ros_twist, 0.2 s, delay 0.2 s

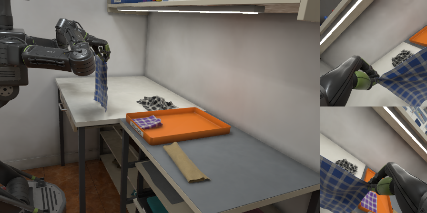R 458 -129 1104, 39 -1 -92, 92 -2 39, 0, tips 16 39 126, 23 48 125, 7 47 125, -10 43 56, -22 42 51. L 463 125 1100, 38 0 -93, -93 1 -38, 0, tips 17 -41 125, 23 -50 126, 7 -46 125, -10 -43 56, -22 -42 51. Base. Camera 93 -1503 1318, 43 85 -30, 90 -43 7

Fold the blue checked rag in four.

right_twist: {linear: {x: 0.000, y: 0.000, z: 0.000}, angular: {x: 0.00, y: 0.00, z: 0.00}}
right_gripper: {position: 0.000}
right_thumb: {thumb_x: 0.000, thumb_y: 0.000, thumb_z: 0.000}
right_index: {index_x: 0.000, index_y: 0.000, index_z: 0.000}
right_middle: {middle_x: 0.000, middle_y: 0.000, middle_z: 0.000}
right_ring: {ring_x: 0.000, ring_y: 0.000, ring_z: 0.000}
right_little: {little_x: 0.000, little_y: 0.000, little_z: 0.000}
left_twist: {linear: {x: 0.000, y: 0.000, z: 0.000}, angular: {x: 0.00, y: 0.00, z: 0.00}}
left_gripper: {position: 0.000}
left_thumb: {thumb_x: 0.000, thumb_y: 0.000, thumb_z: 0.000}
left_index: {index_x: 0.000, index_y: 0.000, index_z: 0.000}
left_middle: {middle_x: 0.000, middle_y: 0.000, middle_z: 0.000}
left_ring: {ring_x: 0.000, ring_y: 0.000, ring_z: 0.000}
left_little: {little_x: 0.000, little_y: 0.000, little_z: 0.000}
cmd_vel: {linear: {x: 0.000, y: 0.000}, angular: {z: 0.00}}
